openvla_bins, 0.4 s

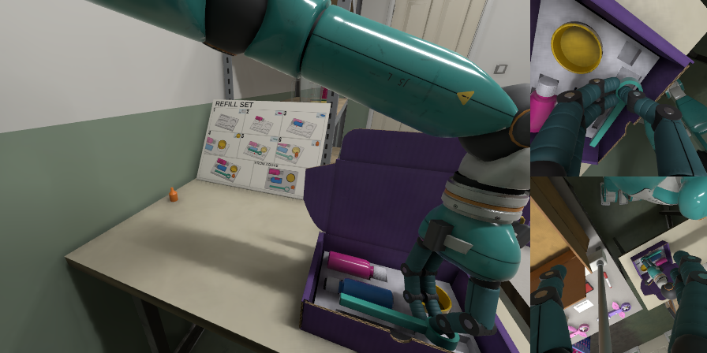R 220 -75 -191, -12 84 53, -69 -45 57, 126, tips 0 -75 146, 12 74 147, -12 74 147. L 211 175 270, -7 95 30, 10 31 -95, 0, tips 0 8 145, 12 -7 147, -12 -6 146. Base. Head 46 24. Camera 325, 0 -92 -40

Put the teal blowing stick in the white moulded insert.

128 128 128 128 128 128 255 128 128 128 128 128 128 128 128 128 128 134 130 137 135 117 0 128 128 128 128 128 128 128 128 128 128 128 128 128 128
